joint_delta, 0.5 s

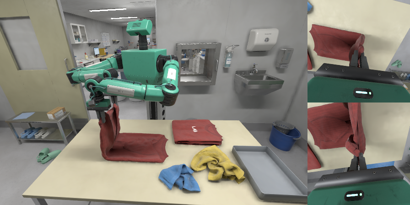R joints 81 19 -82 114 -97 97 68, 455 5 275, 1 0 -100, 43 -90 0, 5. L joints 76 23 -70 86 75 -103 -96, 643 84 278, 1 -1 -100, 42 -91 1, 7. Torso joints 736. Base. Camera 1071 664 679, -79 -45 -42, -49 87 -4

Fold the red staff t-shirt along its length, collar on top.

R499559506510505501461498 L513434491428487507485501 B483533509
